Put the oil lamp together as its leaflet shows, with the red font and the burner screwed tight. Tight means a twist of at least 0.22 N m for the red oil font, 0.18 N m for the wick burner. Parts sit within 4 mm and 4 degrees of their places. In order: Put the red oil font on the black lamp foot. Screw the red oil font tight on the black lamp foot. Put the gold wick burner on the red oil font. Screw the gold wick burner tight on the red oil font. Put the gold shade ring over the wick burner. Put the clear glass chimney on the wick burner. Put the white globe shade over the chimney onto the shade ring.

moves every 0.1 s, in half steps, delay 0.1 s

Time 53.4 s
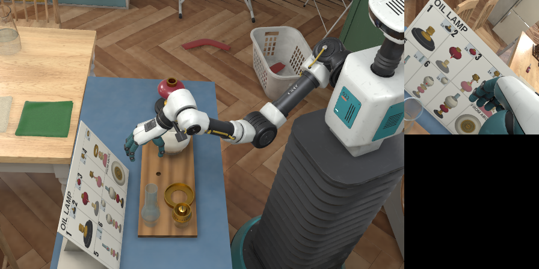C547 R482773476500600500402500479072t515504624i521590626m504591625r487591622l473592608e572763502

R525474485500474500500
R537476477500460500500
R548484472500450500500
R552494470500444500500
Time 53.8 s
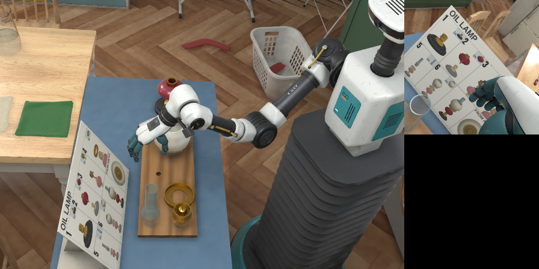C547 R486770474500600500407501463072t515504624i521590626m504591625r487591622l473592608e572763502

R553504468500442500500
R555514469500440500500
R555520469498440499500
R555530469498440499500
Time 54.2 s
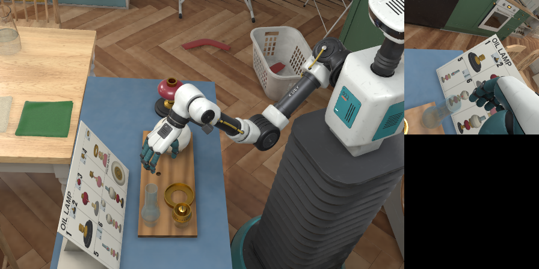C547 R497771467500600501430500429072t515504624i521590626m504591625r487591622l473592608e575766502

R553542468498440499500
R553564468500440500500
R549580470500444500500
R540592476500456500500
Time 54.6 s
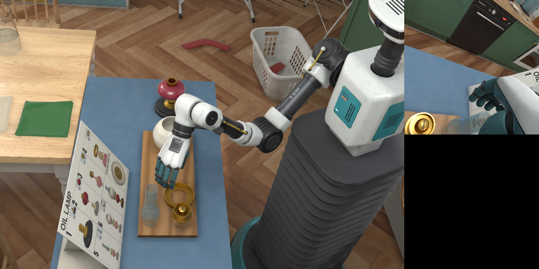C547 R507780461499600500467500406072t515504624i521590626m504591625r487591622l473592608e579770503

R527588485498472499500
R517576492498486499500
R508554498500494500500
R503528499
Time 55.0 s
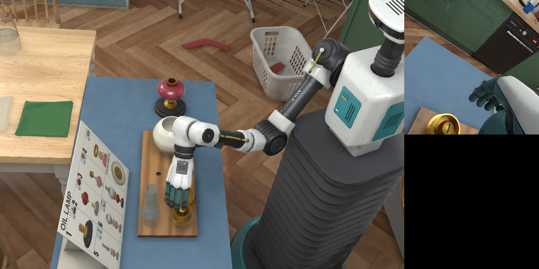C547 R513799457500600500490500401072t515504624i521590626m504591625r487591622l473592608e583775505

hold
hold
hold
hold
R502516497
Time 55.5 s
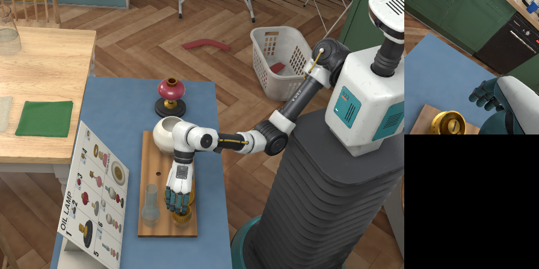C547 R513803457500600500491500400072t515504624i521590626m504591625r487591622l473592608e584776505

R502536497
R504544498
R502540497
R502532497
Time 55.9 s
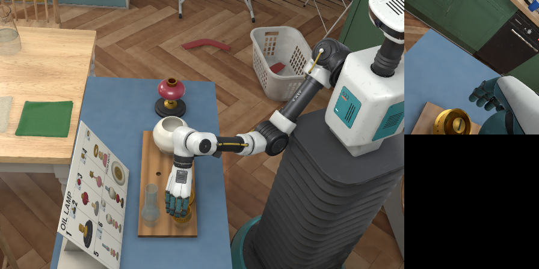C547 R513809457500600500491500400072t515504624i521590626m504591625r487591622l473592608e585777506

R504526498
R503522499
R503520499
R503512499
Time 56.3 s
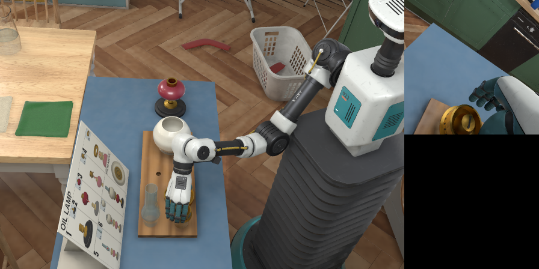C547 R513816457500600500491500400072t515504624i521590626m504591625r487591622l473592608e586778507

hold
hold
Rt500506500i500495500m500494500r500494500l500493501
Rt500512500i500489500m500488500r500488500l500486501
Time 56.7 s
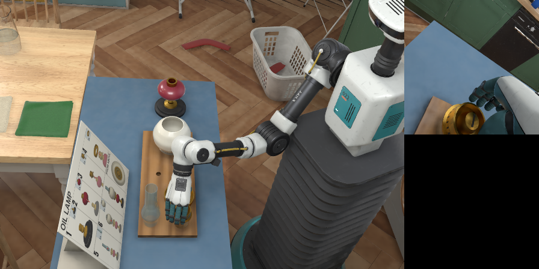C547 R513818457500600500491500400070t515505624i521589626m504589625r487590622l473590608e586778507

Rt500512500i500489500m500488500r500488500
Rt500501500i500498500m500497500r500495500l500498500
Rt501510499i500496500m500499500r500498500l500501500
Rt502526495i499488498m500496499r500499500
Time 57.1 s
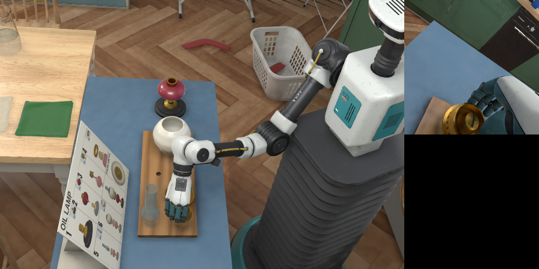C547 R513818456500600500491500400055t515512624i521582626m504581625r487579622l473581609e586778507

Rt503540489i499480497m500490498
Ri499479496
R501494498t503539488i499475495m501485497r500496500l500496500
R501478498i499474495l500495500
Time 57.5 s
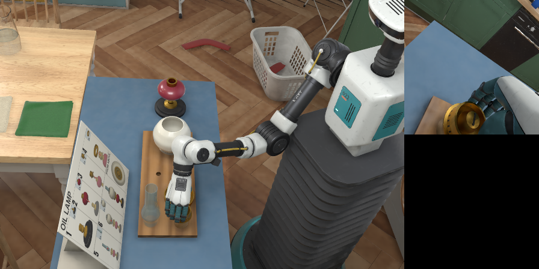C547 R513818457500600500491500400050t515517624i521582625m504581625r488578622l473580609e586778507

R501460498t503537488i500475495r500496500
R502450497t502535490i500477496m501486497
R503450499t502532491i499479496m500487497
R503452499t501529493i498480497m500488498
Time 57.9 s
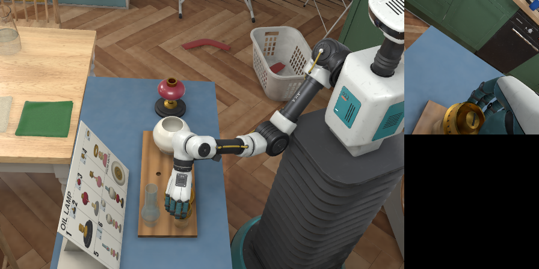C547 R513811456500600500491500400050t515517624i522581625m504581625r488574622l473576609e586777506

R505452503t502526494i499482498
R511446519t501524495i499483498m501489498
R515436539t501523495i499484498m501490498
R505430564t501523496
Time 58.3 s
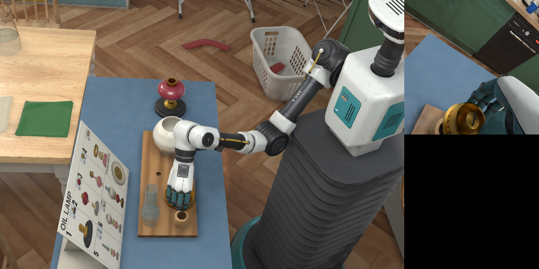C547 R515799460499600500491500400050t515516624i521581626m504581626r488574622l473576609e585777507

R491430581t501523495
R473432590t501526494i500483497
R460436591501502498500t502528493i500482497m500489497
R451440590501504498500t502531492i499481497
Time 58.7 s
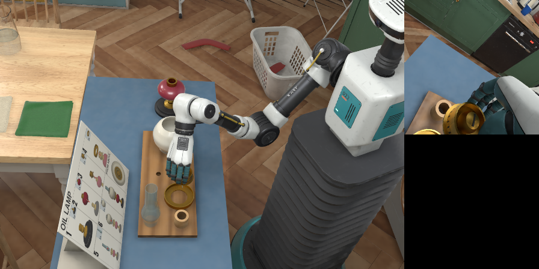C547 R511787476499600500490500400050t515516624i522581626m504580626r488574622l473576609e578777516

R446444587500508500500m500488497
R439446582500510500500
R436452577500512500500
R432458565500512500500
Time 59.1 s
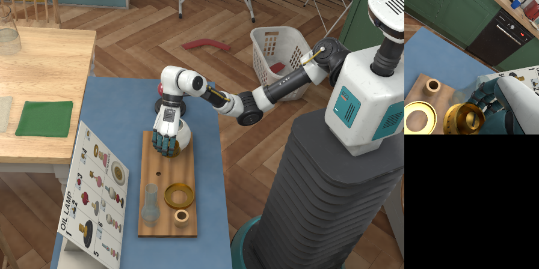C547 R499776494500600500485500401050t515516624i521581625m503580625r488574622l473576609e566770533

R433464549500512500500t502529493i499482497m501489498
R444474522500508500500
R459484504t502527494i500483498
R480492494501502503500m501490498
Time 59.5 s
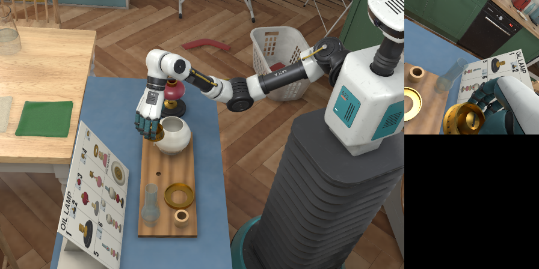C547 R485770503501600500478500402050t515516624i521581625m504580625r488574622l473576609e557760539

hold
Rt502526494
hold
hold
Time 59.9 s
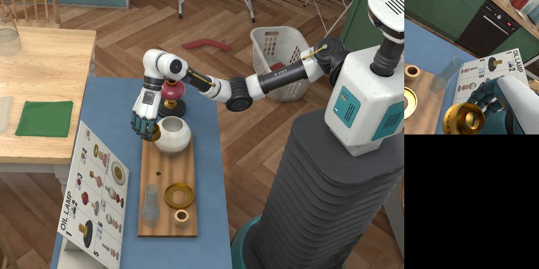C547 R484770502500600500477500403050t515516624i522581626m504581625r488574622l473576609e556758538

R503496499 B500499496
B499495485
B497490469
B495486453
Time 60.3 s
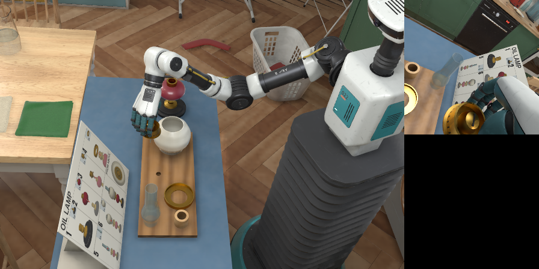C547 R483770508500600500474500403050t515516624i522581626m504581625r488574622l473576609e556758540

B494482441
B493479433
B493479431
B493480432
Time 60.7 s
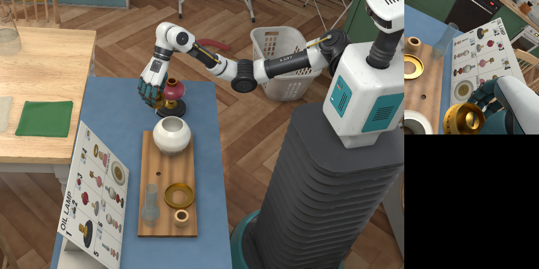C547 R488770553500600500455500411050t515516624i522581626m504581625r488574622l473576609e566758570

B494482440
B495485450
B496489465
B498494481
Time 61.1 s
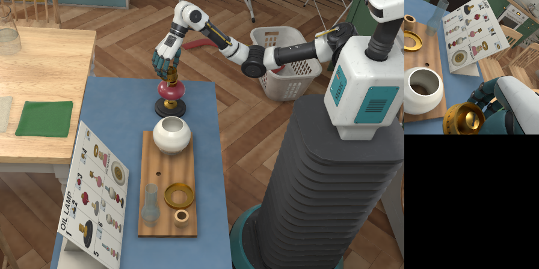C547 R497770583500600500442500419050t515516624i522581626m504581625r488574622l473576609e577758588

hold
hold
hold
hold
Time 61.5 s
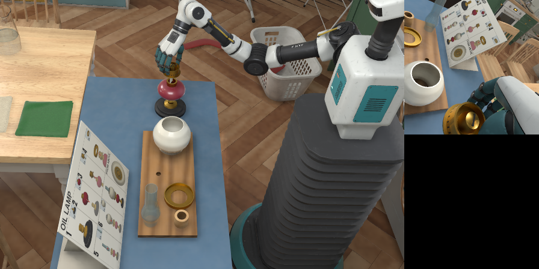C547 R497770584500600500441500419050t515516624i522581626m504581625r488574622l473576609e578758589

hold
hold
hold
hold
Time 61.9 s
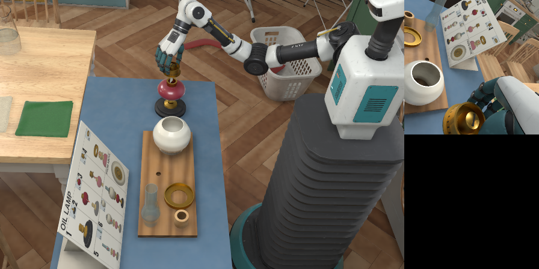C547 R498770585500600500441500419050t515516624i522581626m504581625r488574622l473576609e578758589

R502494501
R501488523
R501486549500498500500
R500502568
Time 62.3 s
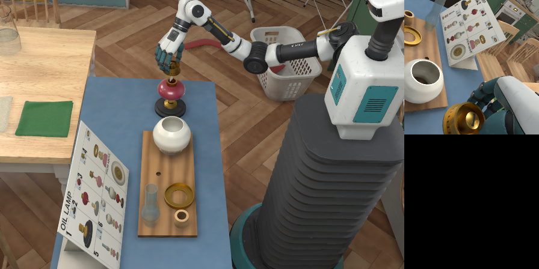C547 R497769589500600500442500419050t515516624i522581626m504581625r488574622l473576609e578756592

R499522572t503527494i498483497
R501538552
R501540523
R503528502
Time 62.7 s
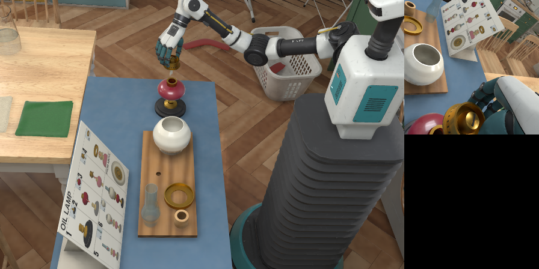C547 R497777600500600500442500419050t516516624i521581626m504580625r488574622l473576609e579754598

hold
hold
hold
R503496499
R504506501
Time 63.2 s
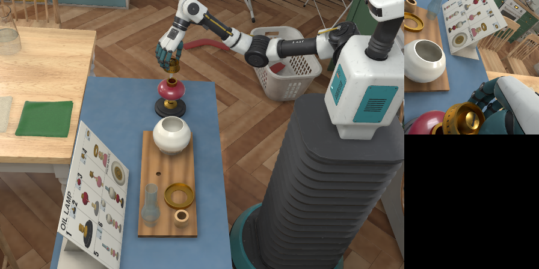C547 R497778600500600500442500419050t516516624i521581626m504580625r488574622l473576609e580755598

R508522503
R509534504
R508534503
R504530501
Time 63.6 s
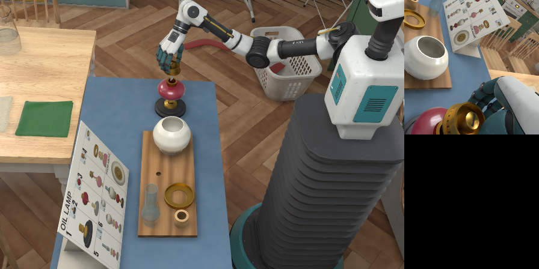C547 R498783601500600500442500419050t516516624i521581626m504580625r488574622l473576609e581757598

R504530498t501527494
R502526497
R502520497
R501512498
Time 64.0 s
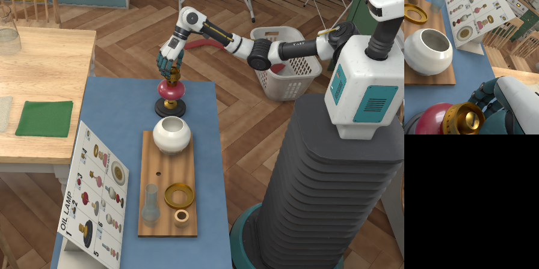C547 R498790601500600500442500419050t516516624i521581626m504580625r488574622l473576609e583759598

R504508498
R504504498
hold
hold
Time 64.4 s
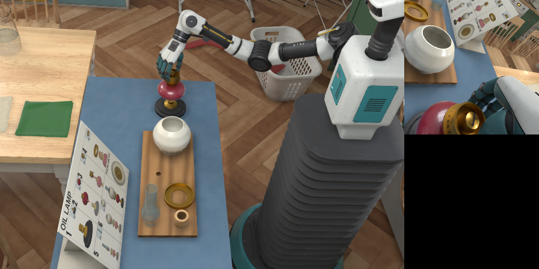C547 R498792601500600500442500419050t516516624i521581625m504580625r488574622l473576609e583760598

R501498498501540498500t500527493m501489497
R501498498501580498500
R504498498500600500500
R504498498500602500500t500530493i499482497
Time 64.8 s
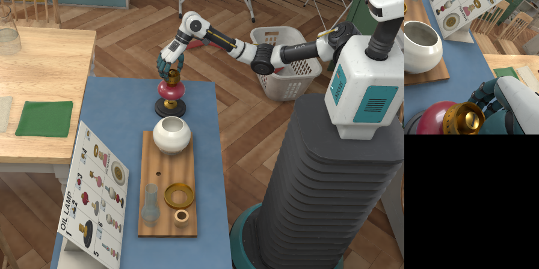C547 R498792601501600500422501437050t516516624i521581625m504580625r488574622l473576609e588766598

R501498498502602501500i499481497
R501498498502602501500m500488498
R501498498502604501500
R501498498501602498500t501529493i499482497m500489498
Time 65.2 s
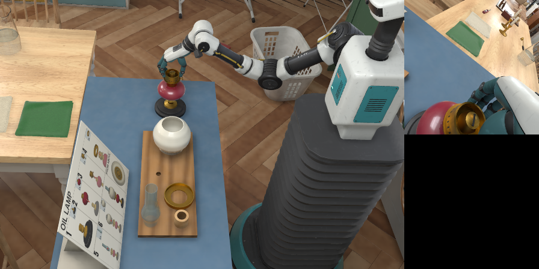C547 R498793601500600499400500505050t515516624i521581625m504580625r488574622l473576609e594776587

R500498500501600498500
R500498500503602499500
R503498499503602499500t501528494i499483498m501490498
R502498501501602498500i499484498
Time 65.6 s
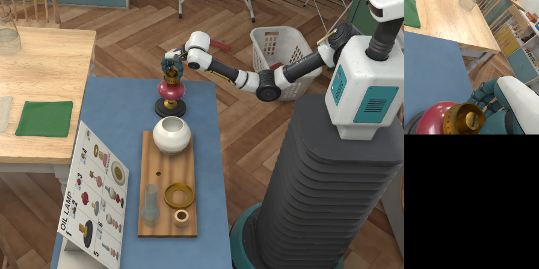C547 R498793601500600499429500571050t515515624i521580625m504580625r488574622l473576609e589775571

R502498501501602498500
R503498499501598498500
R503498499500586500500t502528494
R503498499500572500500
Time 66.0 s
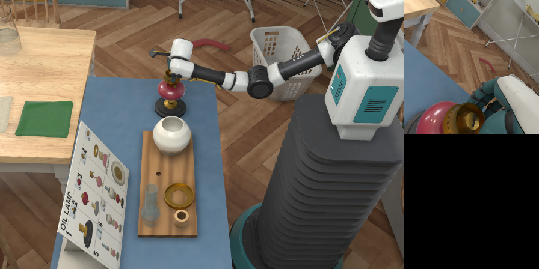C547 R498793601500600500494500600050t514515624i521580625m504580625r488574622l473576609e577763564

R503498499500562500500t502525495i499486498m500491498
R504498501500542500500t501512498i499494499m500496499
R506496502500516500500t500499500i500501500m500501500
R506496502500500500500t500498500i500503500m500503500r500503500l500503500
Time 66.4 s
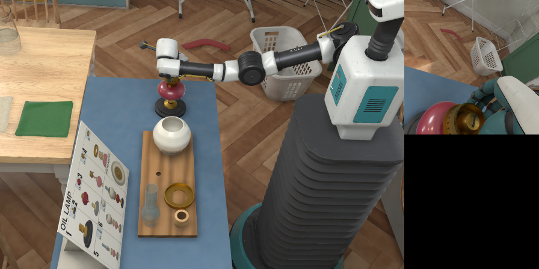C547 R498793601500600500537500593051t514514624i521580625m504580625r488574622l473576609e568748564

R504496501500494500500t500497500i500505500m500505500r500505500l500505500
R503496499500476500500t500491500i500510500m500509500r500514500l500514500
R504496498500450500500t500491500i500506500m500506500r500513500l500511500
R504498498500430500500t501494500i500502500
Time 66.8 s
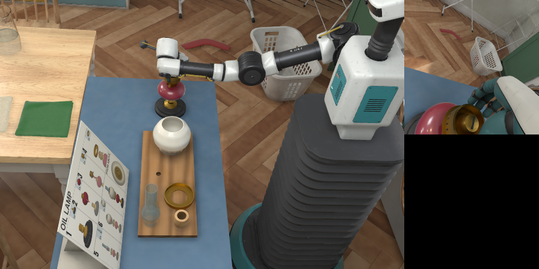C547 R498793602500600500532500595062t514508624i521586625m504585625r487580622l473583610e569751564

R502496497500416500500t501500500l500502499
R501496498500406500500
R501496498500402500500t500502500
R501496498500402500500
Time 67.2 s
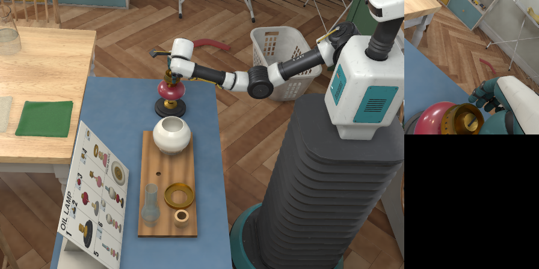C547 R498793602501600500466500594069t515504624i521588625m504588625r487589622l473588610e583770567

R501496498499400502500t500501500
R501498498499400502500l499503499
R501496498500400500500
R501496498500400500500
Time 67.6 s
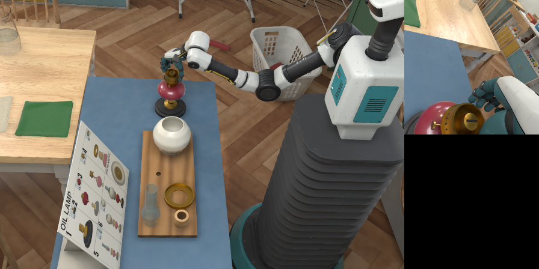C547 R498793602500600500417500556069t515505624i521588625m504588625r487589622l473588610e590776575

R501496498499400502500
R502496497497400501500
R502496497498400499500
R501496498498400499500
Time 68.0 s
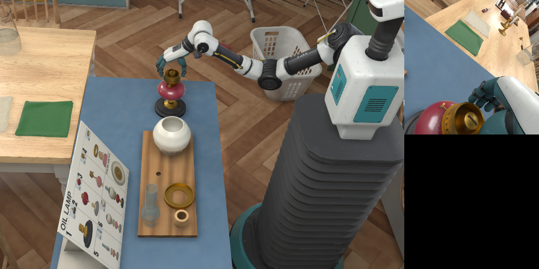C547 R498793601500600501402501478069t515505624i521588625m504588625r488589622l473588610e592772593

R501496498498402499500
R501494498497406501500t500505500i500495500m500495500r500496500l500499500
R502494497497438501500t500503500i500498500m500499500r500494500l500497500
Rt501516499i499492500m500496500r500494500l499497499
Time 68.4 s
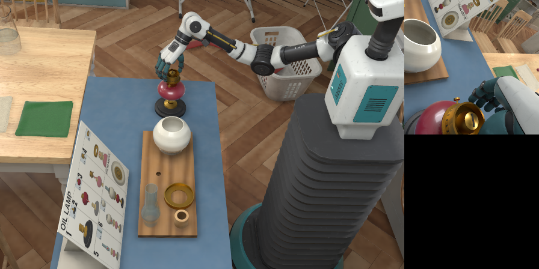C547 R497793601500600501433501426067t515506624i521587625m504587625r488588622l473587610e585762597

Rt500505500i500495500m500495500r500495500l499497499
Rt500504500i500495500r500495500l499497498
Rt500498500i501500500m500495500r500496500
Rt500507500i500496500m500499500r500496500l500498500
